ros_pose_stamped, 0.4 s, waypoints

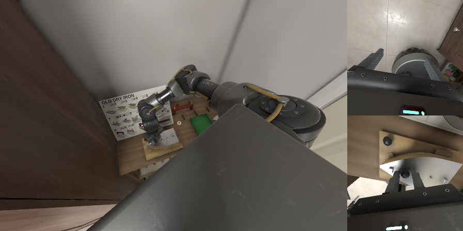R 423 -163 883, 0 0 -100, 11 -99 0, 32. L -57 451 570, 0 0 -100, 93 -36 0, 110. Base. Head -40 55. Camera 105 -47 1608, 44 -37 -82, -64 -77 0
right_pose: {position: {x: 0.4227, y: -0.1629, z: 0.8827}, orientation: {x: -0.998, y: -0.055, z: 0.002, w: 0.002}}
right_gripper: {position: 0.0320}
left_pose: {position: {x: -0.0570, y: 0.4513, z: 0.5697}, orientation: {x: 0.826, y: 0.564, z: 0.001, w: 0.001}}
left_gripper: {position: 0.1100}
base: {forward: 0.0000, left: 0.0000, turn_left: 0.000}
head: {pan: -0.698, tilt: 0.959}

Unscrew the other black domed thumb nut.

right_pose: {position: {x: 0.4221, y: -0.1623, z: 0.8822}, orientation: {x: -0.897, y: 0.442, z: 0.002, w: -0.001}}
left_pose: {position: {x: -0.0569, y: 0.4515, z: 0.5695}, orientation: {x: 0.826, y: 0.564, z: 0.001, w: 0.001}}
base: {forward: 0.0001, left: 0.0000, turn_left: 0.001}
